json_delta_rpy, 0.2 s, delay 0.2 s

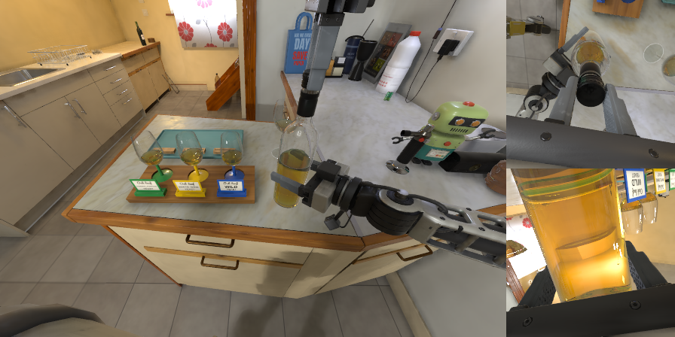R 425 -3 127, 49 86 -14, -87 50 0, 73. L 417 -17 329, 0 0 -100, 100 10 0, 31. Base. Head 12 44. Camera 121 16 406, 71 15 -69, 20 -98 0

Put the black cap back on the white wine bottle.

{"right": {"grip": 0.57}, "left": {"position": {"x": 0.2, "y": 0.5, "z": -3.9}, "rotation": {"roll": -0.1, "pitch": 0.2, "yaw": 0.0}, "grip": 0.19}}
